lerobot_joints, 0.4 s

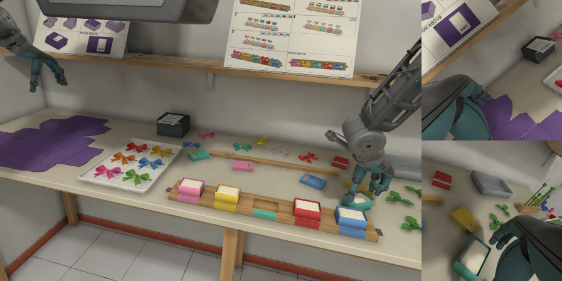R joints 29 91 -104 110 -18 -46 146, 217 -549 69, 0 0 -100, 73 -69 0, 79, tips 15 -1 124, 24 94 126, 6 94 126, -10 41 66. L joints -61 0 58 138 72 -63 -42, 145 475 248, 1 -1 -100, -100 2 -1, 96, tips 15 12 123, 21 -106 124, 4 -106 125, -13 -107 122. Torso joints 527. Base. Camera -491 -363 476, 85 32 -41, 37 -93 5
{"right_j1.pos": 28.8, "right_j2.pos": 90.9, "right_j3.pos": -104.3, "right_j4.pos": 109.9, "right_j5.pos": -18.5, "right_j6.pos": -45.7, "right_j7.pos": 146.1, "right_grip.pos": 83, "right_thumb_x.pos": 15.0, "right_thumb_y.pos": -0.6, "right_thumb_z.pos": 124.3, "right_index_x.pos": 23.7, "right_index_y.pos": 94.1, "right_index_z.pos": 125.6, "right_middle_x.pos": 6.1, "right_middle_y.pos": 93.6, "right_middle_z.pos": 125.6, "right_ring_x.pos": -9.8, "right_ring_y.pos": 40.5, "right_ring_z.pos": 66.2, "left_j1.pos": -61.1, "left_j2.pos": -0.3, "left_j3.pos": 57.7, "left_j4.pos": 137.5, "left_j5.pos": 71.9, "left_j6.pos": -62.8, "left_j7.pos": -41.7, "left_grip.pos": 100, "left_thumb_x.pos": 15.1, "left_thumb_y.pos": 12.0, "left_thumb_z.pos": 123.1, "left_index_x.pos": 21.1, "left_index_y.pos": -105.7, "left_index_z.pos": 124.2, "left_middle_x.pos": 4.0, "left_middle_y.pos": -106.2, "left_middle_z.pos": 125.3, "left_ring_x.pos": -12.6, "left_ring_y.pos": -106.9, "left_ring_z.pos": 121.5, "t1.pos": 527.0, "forward.pos": 0.0, "left.pos": 0.0, "turn_left.pos": 0.0}

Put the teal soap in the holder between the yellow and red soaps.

{"right_j1.pos": 30.4, "right_j2.pos": 87.9, "right_j3.pos": -101.7, "right_j4.pos": 108.4, "right_j5.pos": -4.1, "right_j6.pos": -51.0, "right_j7.pos": 145.8, "right_grip.pos": 83, "right_thumb_x.pos": 15.1, "right_thumb_y.pos": -0.5, "right_thumb_z.pos": 124.3, "right_index_x.pos": 23.7, "right_index_y.pos": 94.3, "right_index_z.pos": 125.6, "right_middle_x.pos": 6.0, "right_middle_y.pos": 93.8, "right_middle_z.pos": 125.6, "right_ring_x.pos": -9.8, "right_ring_y.pos": 40.5, "right_ring_z.pos": 65.9, "left_j1.pos": -61.1, "left_j2.pos": -0.3, "left_j3.pos": 57.7, "left_j4.pos": 137.5, "left_j5.pos": 72.0, "left_j6.pos": -62.8, "left_j7.pos": -41.8, "left_grip.pos": 100, "left_thumb_x.pos": 15.0, "left_thumb_y.pos": 12.0, "left_thumb_z.pos": 123.1, "left_index_x.pos": 21.1, "left_index_y.pos": -105.6, "left_index_z.pos": 124.2, "left_middle_x.pos": 4.0, "left_middle_y.pos": -106.2, "left_middle_z.pos": 125.3, "left_ring_x.pos": -12.6, "left_ring_y.pos": -106.9, "left_ring_z.pos": 121.5, "t1.pos": 527.1, "forward.pos": -0.2, "left.pos": 0.0, "turn_left.pos": 0.0}
